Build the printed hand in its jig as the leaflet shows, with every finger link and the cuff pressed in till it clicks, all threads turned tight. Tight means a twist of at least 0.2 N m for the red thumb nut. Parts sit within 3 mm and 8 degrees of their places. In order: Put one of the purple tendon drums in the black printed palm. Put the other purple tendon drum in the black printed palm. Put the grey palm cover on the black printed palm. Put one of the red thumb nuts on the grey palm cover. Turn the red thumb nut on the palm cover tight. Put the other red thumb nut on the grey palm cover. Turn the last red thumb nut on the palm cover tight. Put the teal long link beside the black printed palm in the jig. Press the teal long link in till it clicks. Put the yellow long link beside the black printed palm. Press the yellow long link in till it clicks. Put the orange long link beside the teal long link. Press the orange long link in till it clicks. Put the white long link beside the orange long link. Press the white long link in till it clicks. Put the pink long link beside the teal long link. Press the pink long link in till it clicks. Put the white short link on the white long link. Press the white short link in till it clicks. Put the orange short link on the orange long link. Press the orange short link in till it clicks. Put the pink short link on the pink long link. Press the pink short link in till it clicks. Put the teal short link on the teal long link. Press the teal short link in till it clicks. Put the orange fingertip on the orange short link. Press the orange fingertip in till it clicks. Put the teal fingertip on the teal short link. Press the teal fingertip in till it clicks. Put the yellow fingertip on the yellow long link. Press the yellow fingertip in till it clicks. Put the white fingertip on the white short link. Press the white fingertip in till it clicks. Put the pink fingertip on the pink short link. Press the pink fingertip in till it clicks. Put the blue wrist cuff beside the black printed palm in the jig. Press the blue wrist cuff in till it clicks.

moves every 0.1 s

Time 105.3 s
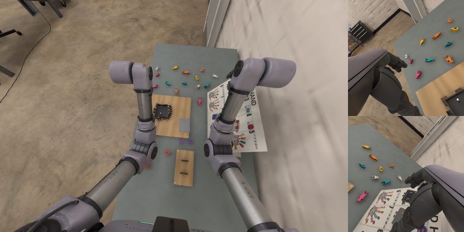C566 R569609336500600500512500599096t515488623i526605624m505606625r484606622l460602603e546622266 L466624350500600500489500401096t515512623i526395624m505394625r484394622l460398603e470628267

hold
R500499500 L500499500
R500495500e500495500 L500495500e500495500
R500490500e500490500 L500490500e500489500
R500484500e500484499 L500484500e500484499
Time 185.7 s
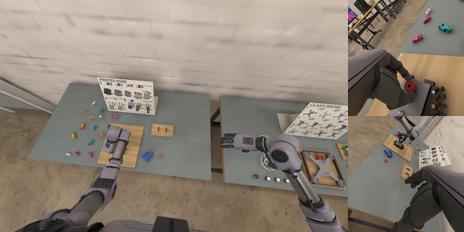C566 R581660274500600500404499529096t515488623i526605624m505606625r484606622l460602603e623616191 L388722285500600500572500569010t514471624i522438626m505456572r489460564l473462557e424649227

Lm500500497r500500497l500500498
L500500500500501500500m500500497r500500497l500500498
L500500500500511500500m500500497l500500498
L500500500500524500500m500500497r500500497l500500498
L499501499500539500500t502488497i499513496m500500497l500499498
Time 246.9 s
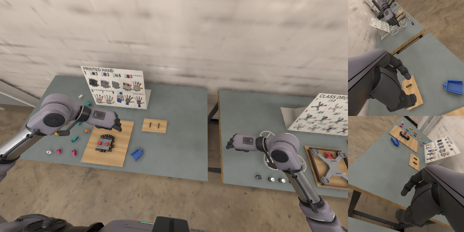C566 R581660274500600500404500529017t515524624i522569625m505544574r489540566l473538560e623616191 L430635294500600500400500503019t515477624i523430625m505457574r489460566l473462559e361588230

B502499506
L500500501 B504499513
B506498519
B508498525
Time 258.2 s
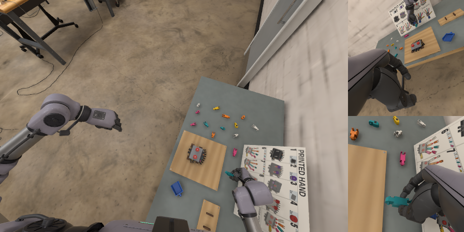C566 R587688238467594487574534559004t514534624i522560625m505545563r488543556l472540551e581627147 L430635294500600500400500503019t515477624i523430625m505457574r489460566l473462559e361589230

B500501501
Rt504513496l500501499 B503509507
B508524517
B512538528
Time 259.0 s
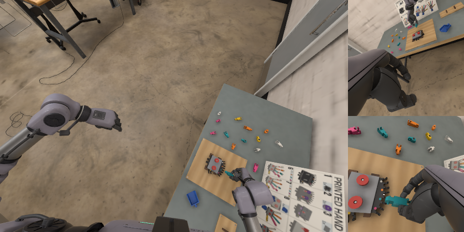C566 R586689238467593487574534558004t515534624i522560625m505545563r488543556l472541550e582627146 L430634294500600500400500503019t515477624i523430625m505457574r489460566l473462559e363589231

hold
hold
hold
hold
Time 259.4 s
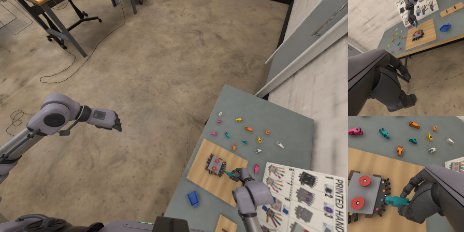C566 R587688238467594487574534558004t515534624i522560625m505545563r488543556l472541550e581627148 L430635294500600500400500503019t515477624i523430625m505457574r489460566l473462559e361589230

hold
hold
hold
R500501500
R500509500
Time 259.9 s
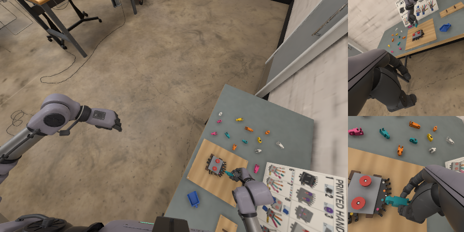C566 R587689238467594487574534558004t515534624i522560625m505545563r488543556l472541550e581627147 L430635294500600500400500503019t515477624i523430625m505457574r489460566l473462559e361589230

R500517500
R499522500
R499521500
R500512500
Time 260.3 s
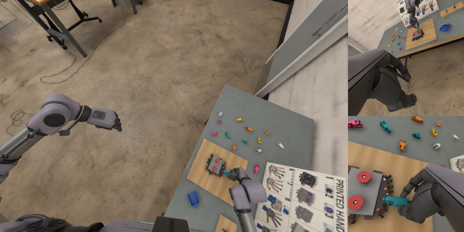C566 R587696238467593487574534559004t515534624i522560625m505545563r488543556l472541550e575630149 L430635294500600500400500503019t515477624i523430625m505457574r489460566l473462559e361589230

R500504500
hold
hold
R500500499500501499500
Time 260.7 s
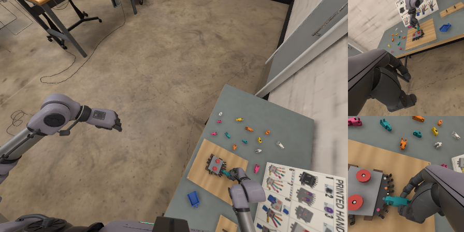C566 R587698238467594487574534558004t515534624i522560625m505545563r488543556l472541550e574631149 L430635294500600500400500503019t515477624i523430625m505457574r489460566l473462559e361589230

R501501499501503499500
R501501498501505500500
R501501498501505500500
R501502499
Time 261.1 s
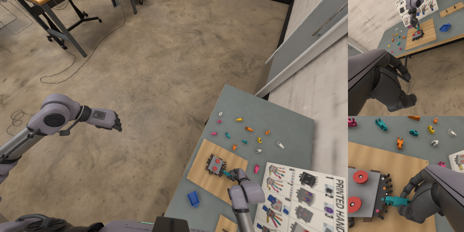C566 R587698238467594490577533555004t515534624i522560625m505545563r488543556l472541550e573630148 L430635294500600500400500503019t515477624i523430625m505457574r489460566l473462559e361589230

R500504499
R500503500
R501502501
R501501502501500499500
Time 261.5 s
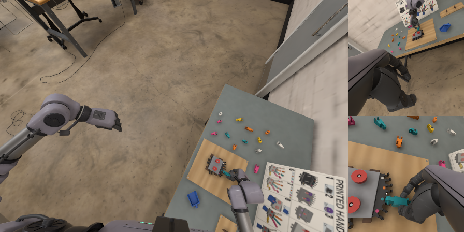C566 R587699237467594490577533554004t515534624i522560625m505545563r488543556l472541550e573631148 L430635294500600500400500503019t515477624i523430625m505457574r489460566l473462559e361589230

R501501501502500498500
R500502499507501494500
R498504497512501490500
R496505495514500489500
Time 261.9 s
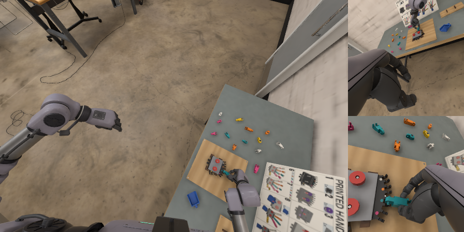C566 R588700238475597499580521556004t514534624i522560625m505545563r488543556l472541550e565630145 L430635294500600500400500503019t515477624i523430625m505457574r489460566l473462559e361589230

R496505496513500490500
R498505497510500492500
R498505498506500496500
R499504499503500498500
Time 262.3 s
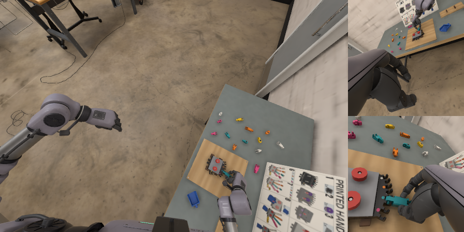C566 R587702237486598513581504558004t515534624i522560625m505545563r488543556l472541550e557627141 L430635294500600500400500503019t515477624i523430625m505457574r489460566l473462559e361589230

hold
R500500500501500500500
hold
hold
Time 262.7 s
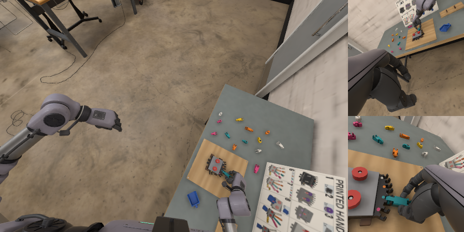C566 R587703237486598514581503558004t515534624i522560625m505545563r488543556l472541550e556627141 L430635294500600500400500503019t515477624i523430625m505457574r489460566l473462559e361589230

hold
Rt502507498i499493497
Rt500501500i500499500
Rt500499500i500501500
hold
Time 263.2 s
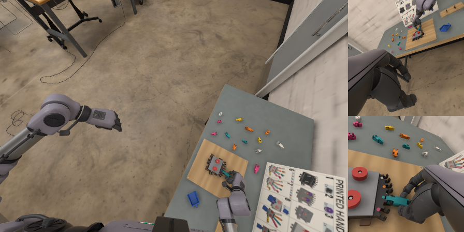C566 R587703237486598514581503558006t515533624i522562625m505545563r488543556l472541550e556627141 L430635294500600500400500503019t515477624i523430625m505457574r489460566l473462559e361589230

Rt500499500i500501500
Rt500499500
Rt500497500i500502500
hold
Rm500499502r500499502l500499501
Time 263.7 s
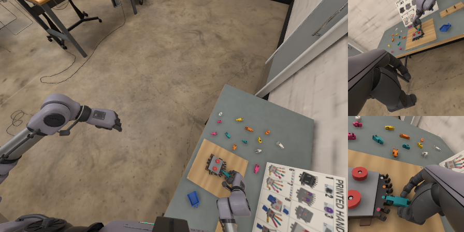C566 R587703237486598514581503558010t514530624i522564625m505545563r488543556l472541550e556627141 L430635294500600500400500503019t515477624i523430625m505457574r489460566l473462559e361589230

Rt500498500i500501500m500499506r500499505l501498505
R499498500i500501500m500498507r500497506l501498506
R499492500499500500500m500499507r500498506l500498506
R495489502494499501500t501499500i500501500m500500506r500499505l500499504
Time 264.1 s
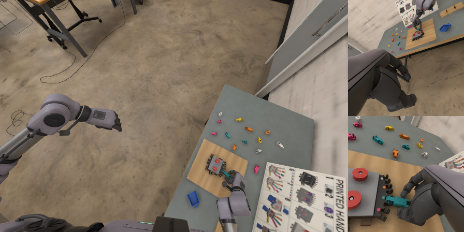C566 R587701237487598514581503558011t514528624i522565625m505543570r489540562l473538556e556626140 L430635294500600500400500503019t515477624i523430625m505457574r489460566l473462559e361589230

R488489504484496504500r500500504l500499503
R482491507479494506500l500500502
R481493507480494506500m500500501
R487497503486496504500m500500501
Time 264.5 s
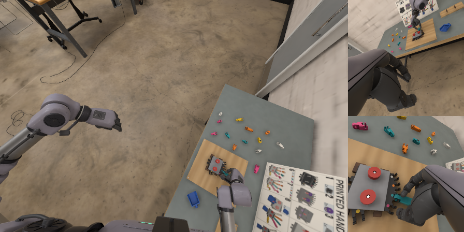C566 R580698238480597489577522560012t515527624i522566625m505544573r489540566l473538559e550634149 L430635294500600500400500503019t515477624i523430625m505457574r489460566l473462559e361589230

R493501501
R499505500
R501508501499500500500
R502510502
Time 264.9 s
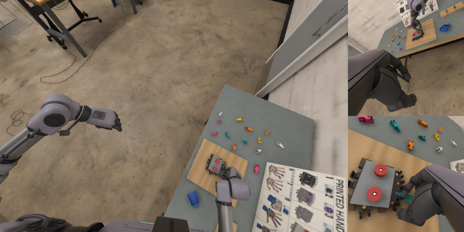C566 R579699238479596483575527560011t515527624i522563624m505543574r489540566l473538559e548637153 L430635294500600500400500503019t515477624i523430625m505457574r489460566l473462559e361589230

R501513501i500503501
R499514500i501507503
R498513498i501512504
R497512497i502516506
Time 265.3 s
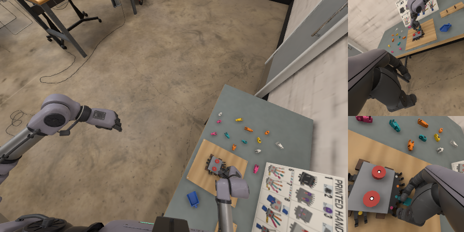C566 R580701240480597484575526560006t515527624i521553621m505543574r489540566l473538559e549638154 L430635294500600500400500503019t515477624i523430625m505457574r489460566l473462559e361590230

Ri502521507
Ri502524507
R495511495i503528507
Ri503530507
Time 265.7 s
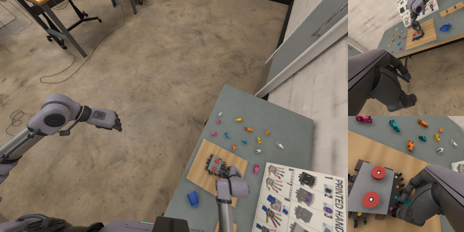C566 R581701240480597484575526560006t515527624i521553621m505543574r489540566l473538559e550638154 L430635294500600500400500503019t515477624i523430625m505457574r489460566l473462559e361590230

R494505494i503533507
R493493493i503535507
R495486496i503534505
R502487504499498500500
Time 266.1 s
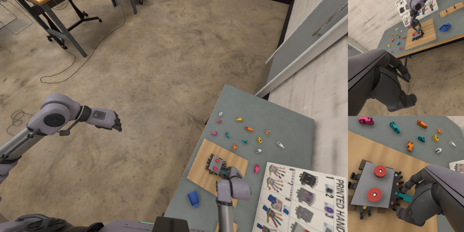C566 R579696239479596483575527560022t515527624i524585628m505543574r489540566l473538559e548637153 L430635294500600500400500503019t515477624i523430625m505457574r489460566l473462559e361589230

R509488517500495499500t500498500i501507499
R515489530502492498500t500496500i499487499
R520491540503490498500i499482499
R524496546503489498500i499485499
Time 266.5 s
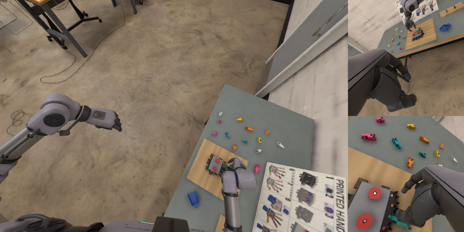C566 R586692252483597483568523570020t515524624i523574626m505543574r489540566l473538559e558641161 L430634294500600500400500503019t515477624i523430625m505457574r489460566l473462559e361589230

R525499548503488497500
R526500551503487497500i500497499
R525500549503488497500
R525500548504488497500
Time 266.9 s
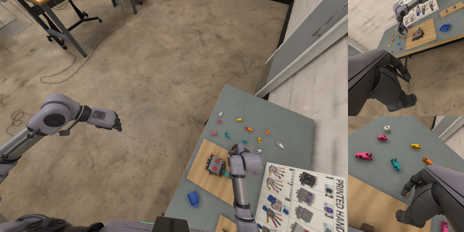C566 R597693273490598485555518582018t515523624i522569625m505543574r489540566l473538559e573646178 L430635294500600500400500503019t515477624i523430625m505457574r489460566l473462559e361589230

R525501549504487498500
R525501549504487498500
R526500550505488498500
R526500550505488498500
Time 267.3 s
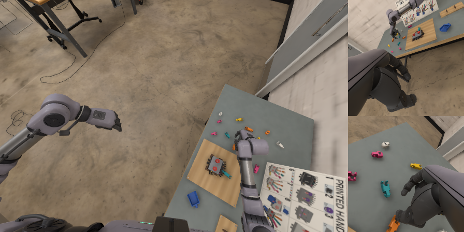C566 R608693294495599489539512591018t515523624i522569625m505543574r489540566l473538559e582646195 L430635294500600500400500503019t515477624i523430625m505457574r489460566l473462559e361589230

R526501548505488498500
R526501548505487498500
R525501549505487499500
R525501549505488499500
